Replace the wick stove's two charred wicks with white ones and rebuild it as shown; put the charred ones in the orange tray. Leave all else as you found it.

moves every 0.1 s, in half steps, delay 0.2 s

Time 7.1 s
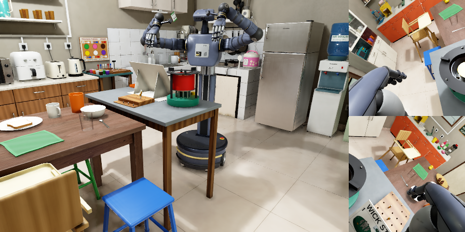C518 R464509695500600500461500408096t515488623i521606624m504606625r487607622l472604602e438502777 L567497655500600500539500592096t515512623i521394624m504394625r487393622l472396602e646489693

hold
B500500502
B502500507
B503500514
B505500521
R503500497 L504500499 B507500528
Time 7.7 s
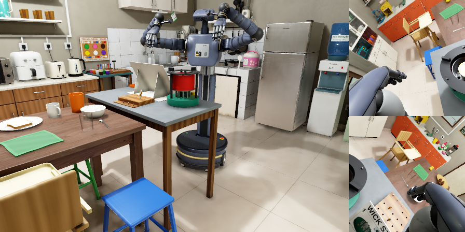C518 R465509692500600500463500407096t515488623i521606624m504606625r487607622l472604602e438502774 L570497655500600500537500593096t515512623i521394624m504394625r487393622l472396602e648489694

L504500499 B508500534
B509500540
R502500499 B511500546
B512501552
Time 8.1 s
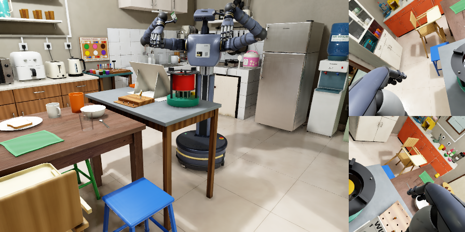C518 R477509678500600500472500404096t515488623i521606624m504606625r487607622l472604602e441502757 L584497652500600500528500596096t515512623i521394624m504394625r487393622l472396602e658489700

B513501557
L504502499 B514501561
B516501565
B517501569
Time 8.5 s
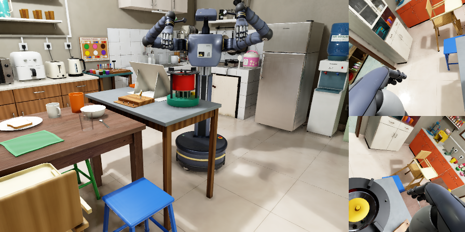C518 R498509658500600500490500401096t515488623i521606624m504606625r487607622l472604602e449502730 L609498651500600500511500599096t515512623i521394624m504394625r487393622l472396602e673489711

R502500500 B517501573
B517501576
L502498502 B518502579
R502498502 B519502581
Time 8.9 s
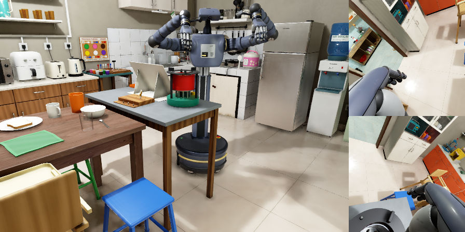C518 R531509639500600500512500401096t515488623i521606624m504606625r487607622l472604602e467502697 L641498656500600500488500599096t515512623i521394624m504394625r487393622l472396602e689489729

B520502581
B520502580
B519502581
B519502582
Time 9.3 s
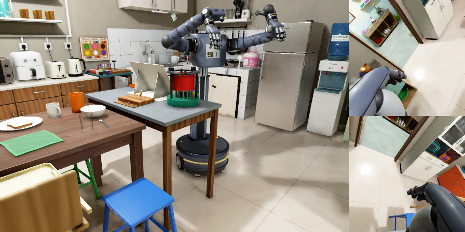C518 R572509626500600500537500407096t515488623i521606624m504606625r487607622l472604602e496501666 L674497670500600500463500593096t515512623i521394624m504394625r487393622l472396602e703489753

B519502581
B519502579
B518502576
B517502574
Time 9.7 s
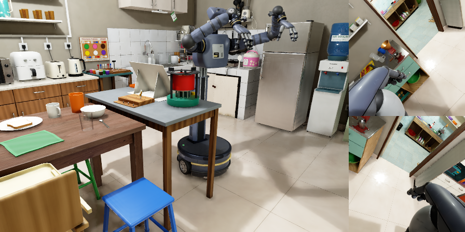C518 R615509624500600500559500419096t515488623i521606624m504606625r487607622l472604602e531501643 L702497692500600500441500581096t515512623i521394624m504394625r487393622l472396602e709489779

B516502571
B516502567
B515502563
B514501558
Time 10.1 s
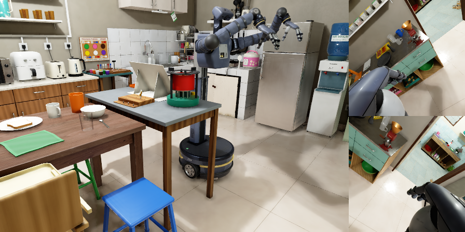C518 R652509631500600500576500434096t515488623i521606624m504606625r487607622l472604602e566501631 L722497717500600500425500566096t515512623i521394624m504394625r487393622l472396602e709489804

B513501553
B511501549
B510501544
L497500499 B508501538
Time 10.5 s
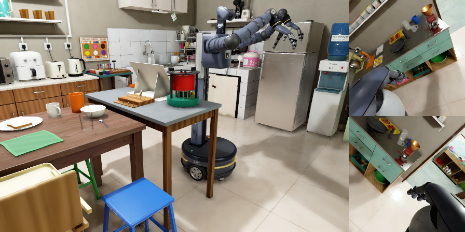C518 R679509641500600500585500448096t515488623i521606624m504606625r487607622l472604602e594501628 L733498738500600500415500552096t515512623i521394624m504394625r487393622l472396602e706489822

R497500499 B507501532
R496500497 B506501526
B504501519
L499498498 B502501512
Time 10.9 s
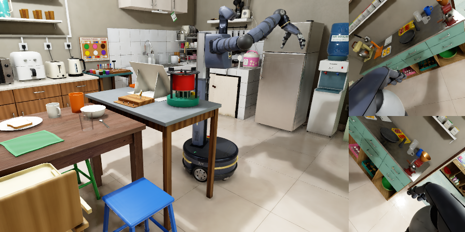C518 R694509650500600500590500457096t515488623i521606624m504606625r487607622l472604602e610502627 L738498752500600500410500543096t515512623i521394624m504394625r487393622l472396602e703489832

R497498497
L497498499 B502501500
R497500499 B505501495
B510501489
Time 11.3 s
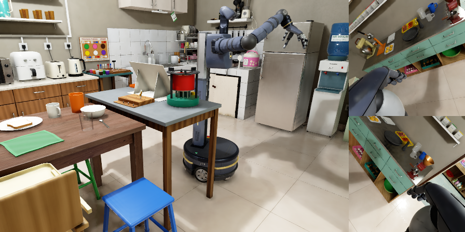C518 R696509652500600500591500459096t515488623i521606624m504606625r487607622l472604602e613502627 L739497754500600500409500541096t515512623i521394624m504394625r487393622l472396602e702489834

B514501482
B518500475
L500500496 B522500470
R498500496 B526500465
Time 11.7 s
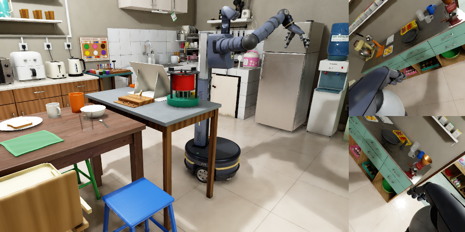C518 R698509646500600500590500456096t515488623i521606624m504606625r487607622l472604602e614502624 L744497747500600500410500544096t515512623i521394624m504394625r487393622l472396602e710489827

L501500497 B530499459
B534499453
B538498450
B541498446
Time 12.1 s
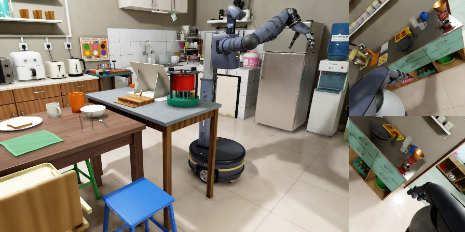C518 R698509630500600500585500447096t515488623i521606624m504606625r487607622l472604602e612502616 L753497726500600500415500553096t515512623i521394624m504394625r487393622l472396602e727489809

B545497442
B548496440
R498500497 L499500496 B551496438
B554496437
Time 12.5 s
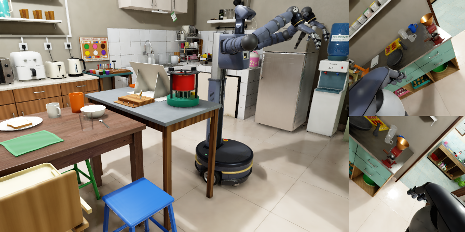C518 R693509605500600500576500435096t515488623i521606624m504606625r487607622l472604602e607502605 L763497692500600500424500566096t515512623i521394624m504394625r487393622l472396602e750489778

B557495434
B560495432
B562494432
B564494430
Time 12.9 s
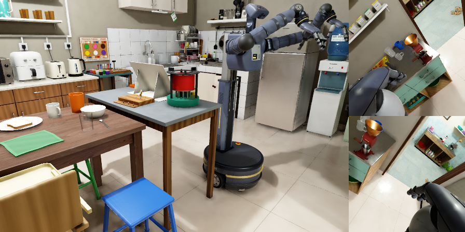C518 R680509571500600500559500419096t515488623i521606624m504606625r487607622l472604602e597502593 L768497640500600500441500581096t515512623i521394624m504394625r487393622l472396602e772489733

B566494429
B568494430
B569494428
B570494426
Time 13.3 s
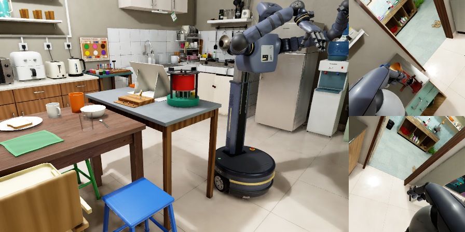C518 R662509544500600500542500409096t515488623i521606624m504606625r487607622l472604602e584502580 L762497593500600500458500591096t515512623i521394624m504394625r487393622l472396602e786489677

B571493425
B572493424
B573493425
B573494425
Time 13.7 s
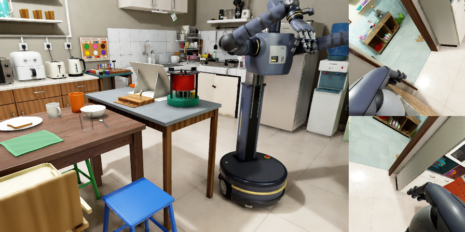C518 R635509516500600500518500402096t515488623i521606624m504606625r487607622l472604602e567502570 L743498540500600500482500598096t515512623i521394624m504394625r487393622l472396602e787489615

B573494424
R498500502 B572493423
B572493423
B571494427
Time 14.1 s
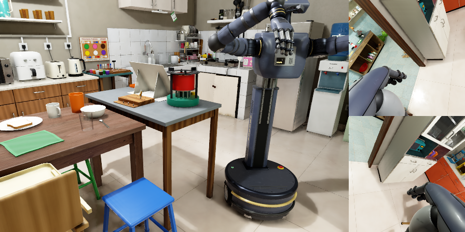C518 R600509495500600500493500400096t515488623i521606624m504606625r487607622l472604602e548502565 L711498491500600500507500600096t515512623i521394624m504394625r487393622l472396602e772489552

B571494429
B570495429
B568495432
B566495433
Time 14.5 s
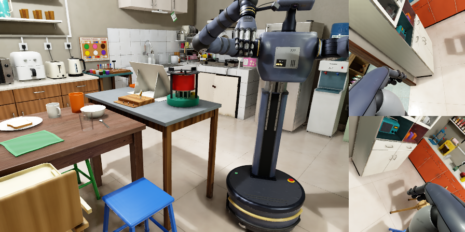C518 R557509483500600500466500406096t515488623i521606624m504606625r487607622l472604602e528502564 L662498448500600500534500594096t515512623i521394624m504394625r487393622l472396602e742489497

B565496434
B563496437
B561496438
B558497440
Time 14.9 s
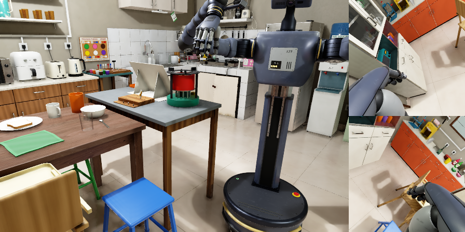C518 R525509481500600500449500414096t515488623i521606624m504606625r487607622l472604602e511502567 L622498427500600500552500586096t515512623i521394624m504394625r487393622l472396602e705489455

B556497445
L502498503 B553497446
R501498502 B550498449
B547498453
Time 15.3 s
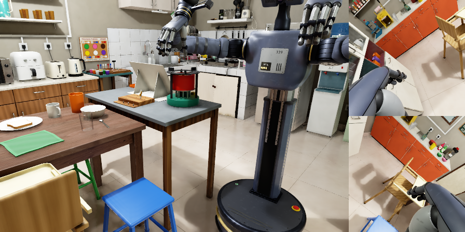C518 R494509486500600500433500426096t515488623i521606624m504606625r487607622l472604602e496502573 L578498414500600500567500574096t515512623i521394624m504394625r487393622l472396602e665489425

B544498455
B541499459
B537499464
B534499466
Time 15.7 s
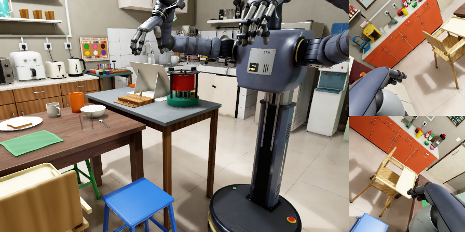C518 R470509494500600500422500437096t515488623i521606624m504606625r487607622l472604602e486502579 L543498410500600500578500563096t515512623i521394624m504394625r487393622l472396602e630489408

B530499469
R502500501 L503498502 B526500475
R503500499 B522500479
L506498499 B518500481
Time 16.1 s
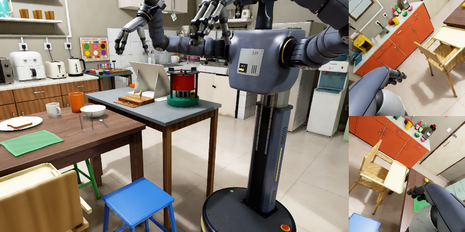C518 R454509501500600500416500445096t515488623i521606624m504606625r487607622l472604602e479502584 L518498411500600500584500555096t515512623i521394624m504394625r487393622l472396602e605489399

B514500484
R503498499 B510500489
B506500492
hold
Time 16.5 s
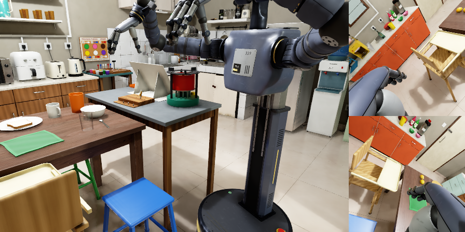C518 R448509504500600500414500449096t515488623i521606624m504606625r487607622l472604602e476502586 L507498411500600500586500551096t515512623i521394624m504394625r487393622l472396602e594489395

B500500493
R503498502 B500500487
B501500480
B501500473
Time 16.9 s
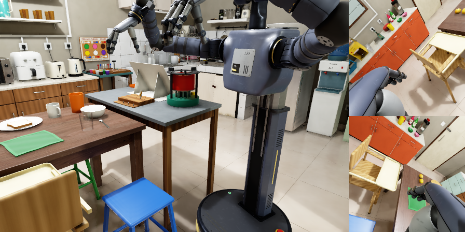C518 R447509507500600500413500451096t515488623i521606624m504606625r487607622l472604602e477502588 L505497412500600500587500549096t515512623i521394624m504394625r487393622l472396602e590489395

R496502503 B502500467
L499500502 B502500461
R501498503 B502500456
B502500450
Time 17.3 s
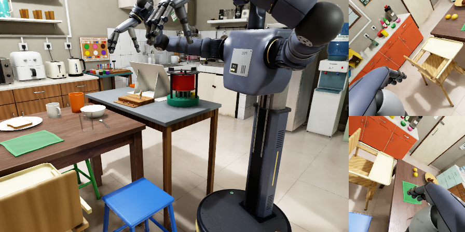C518 R445509522500600500409500460096t515488623i521606624m504606625r487607622l472604602e482502600 L493497422500600500592500540096t515512623i521394624m504394625r487393622l472396602e576489396

B503500444
L499500504 B503500439
R499502502 B503500435
B503500431
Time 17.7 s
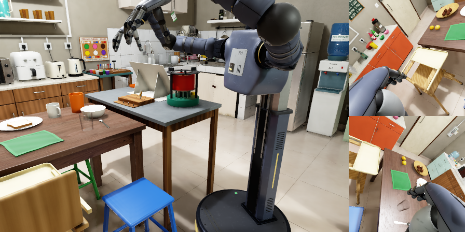C518 R445509548500600500403500476096t515488623i521606624m504606625r487607622l472604602e495502618 L475497441500600500597500524096t515512623i521394624m504394625r487393622l472396602e553489402

R502498502 B504500427
R502498502 B504500424
B504500421
B503500420
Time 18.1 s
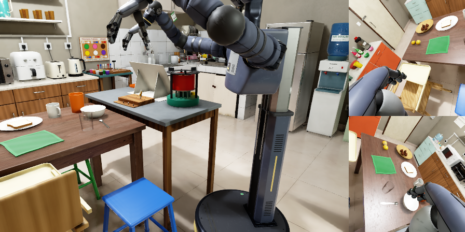C518 R451509582500600500400500498096t515488623i521606624m504606625r487607622l472604602e516502639 L457498471500600500600500502096t515512623i521394624m504394625r487393622l472396602e524489415

L500498502 B504500419
B504500418
B504500417
B504500418
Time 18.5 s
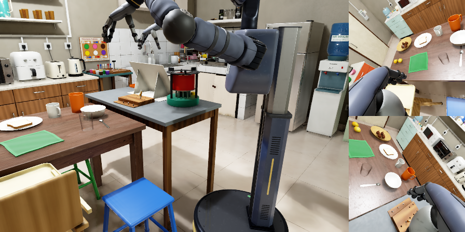C518 R467509616500600500403500523096t515488623i521606624m504606625r487607622l472604602e544502656 L445497508500600500597500477096t515512623i521394624m504394625r487393622l472396602e496489437

B504500420
B504500422
B503500425
B503500428
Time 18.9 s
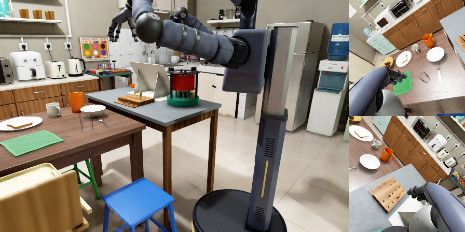C518 R491509646500600500411500546096t515488623i521606624m504606625r487607622l472604602e575502665 L442497546500600500588500453096t515512623i521394624m504394625r487393622l472396602e474489465

B503500431
B504500435
L500500497 B503500440
B503500445
